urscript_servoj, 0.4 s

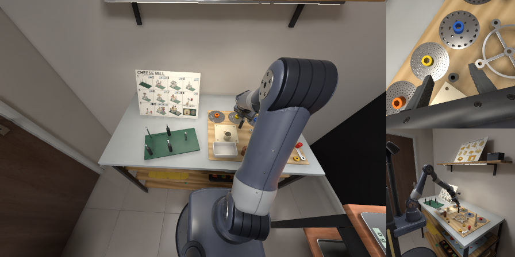R joints 9 34 94 -33 31 -120, 562 -141 112, 36 -34 -87, -68 -73 0, 65. Torso joints 521. Base. Camera 17 155 680, 62 2 -78, 3 -100 0
servoj([0.1534, 0.5896, 1.6371, -0.5740, 0.5462, -2.1014])
rq_move(104)
set_torso([0.521])
set_base([0.000, 0.000, 0.0000])

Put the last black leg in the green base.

servoj([0.1486, 0.5886, 1.6383, -0.5770, 0.5478, -2.0951])
set_base([0.000, 0.000, 0.0005])
